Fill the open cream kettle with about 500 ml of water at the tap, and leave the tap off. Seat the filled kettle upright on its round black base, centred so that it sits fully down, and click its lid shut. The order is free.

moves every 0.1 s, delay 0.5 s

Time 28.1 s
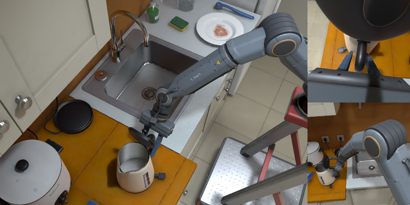C556 R496795387471587459418500557048e596664420

R500500500500500500477
hold
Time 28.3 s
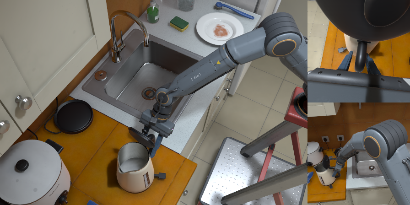C556 R496795387471587459418500557048e596664420

hold
hold
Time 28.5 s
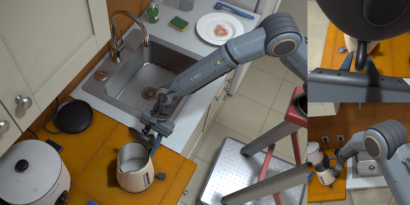C556 R496795387471587459418500557031e596664420

R500493500
R500486501
R500475505
R501470510
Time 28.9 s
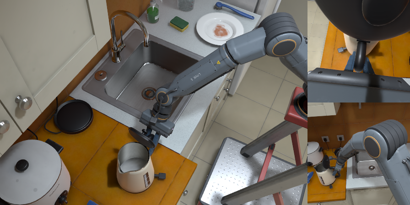C556 R496795387471587459418500557024e596664420

R502471512
R502479510
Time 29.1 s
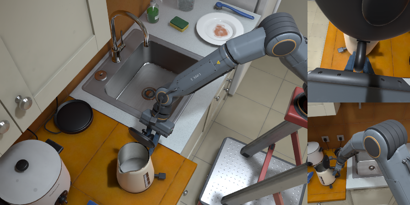C556 R496795387471587459418500557024e596664420

R500489506
hold
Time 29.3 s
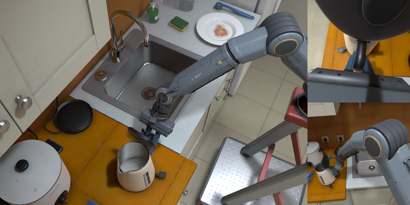C556 R496792388472588461418500557024e597664420

hold
R500497500498500501500
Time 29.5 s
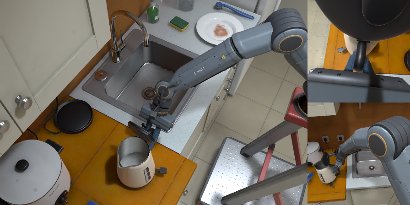C556 R496786390472588461418500557024e600661421

R501496501497500502500
R502496508497503502500
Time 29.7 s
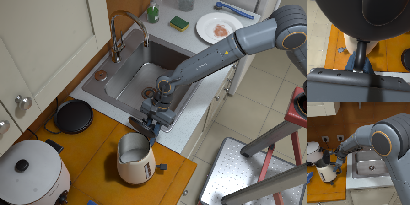C556 R497782392472588461418500557024e602659422

R504496517498506501500
R507496530499509501500
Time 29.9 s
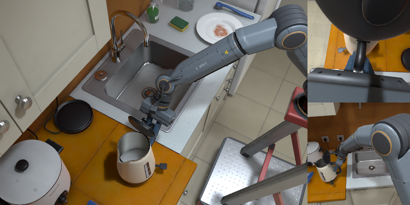C556 R496783392472588461418500557024e602659423

R510496542498513501500
R512495549498515501500
